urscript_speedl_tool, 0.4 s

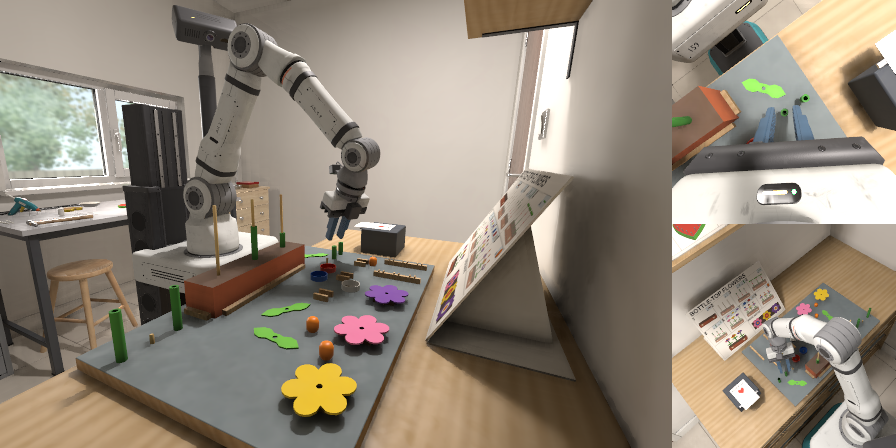R 1 195 781, -24 91 34, 82 0 58, 24. Camera 281, 0 21 98, 100 -2 0

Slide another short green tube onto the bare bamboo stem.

speedl(in_tool([-0.028, 0.000, 0.059, 0.00, 0.00, 0.00]), a=5)
rq_move(198)
